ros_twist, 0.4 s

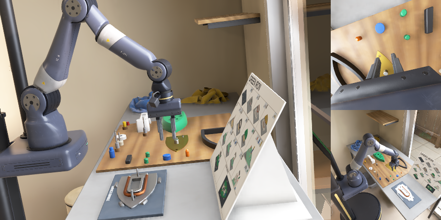R 506 -112 866, 0 0 -100, -100 1 0, 31. Base. Camera 591 -1496 1269, -6 97 -22, 99 3 -12

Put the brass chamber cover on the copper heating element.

twist: {linear: {x: 0.049, y: 0.163, z: -0.027}, angular: {x: 0.00, y: 0.00, z: 0.00}}
gripper: {position: 0.031}
cmd_vel: {linear: {x: 0.000, y: 0.000}, angular: {z: 0.000}}
